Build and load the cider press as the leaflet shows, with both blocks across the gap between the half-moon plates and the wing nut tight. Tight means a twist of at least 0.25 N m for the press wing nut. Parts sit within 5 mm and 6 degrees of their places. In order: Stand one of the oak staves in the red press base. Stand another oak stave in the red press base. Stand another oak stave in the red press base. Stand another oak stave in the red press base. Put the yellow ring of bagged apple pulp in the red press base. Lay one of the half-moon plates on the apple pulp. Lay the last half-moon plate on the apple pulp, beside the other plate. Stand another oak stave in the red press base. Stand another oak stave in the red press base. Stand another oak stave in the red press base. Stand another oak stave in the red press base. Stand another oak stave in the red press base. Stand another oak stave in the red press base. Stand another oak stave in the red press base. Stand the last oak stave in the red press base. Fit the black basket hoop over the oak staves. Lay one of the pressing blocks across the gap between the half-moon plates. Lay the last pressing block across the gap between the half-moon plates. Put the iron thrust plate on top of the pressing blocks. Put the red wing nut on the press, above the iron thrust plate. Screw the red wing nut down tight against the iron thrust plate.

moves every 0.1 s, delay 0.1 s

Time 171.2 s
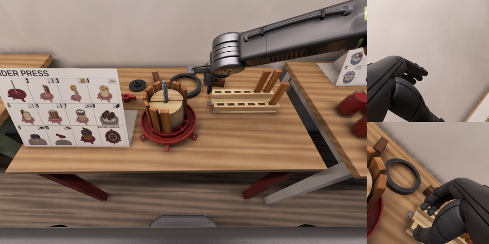C554 R529593356500600500501500600028t512519605i520559606m505560605r492534555l482533550e589522295 L397541330527579555466562429080t513510603i518411604m503410605r489410602l476412586e370546221 E500554

R578506543e537529485
R577506544501500500500e528526488
R577507544e520521491
R577507544e512519496
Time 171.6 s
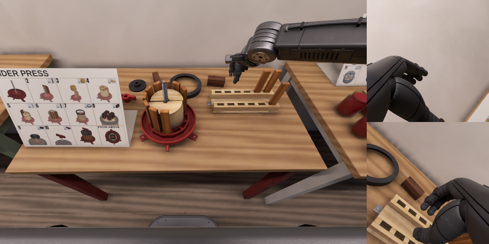C554 R550595369500600500500500600028t512519605i520559606m505560605r492534555l482533550e600531290 L397541330527579555466562429080t513510603i518411604m503410605r489410602l476412586e370546221 E500554

R575507543501499500500e506520501
R573507542e499522507
R566507537
R554507531
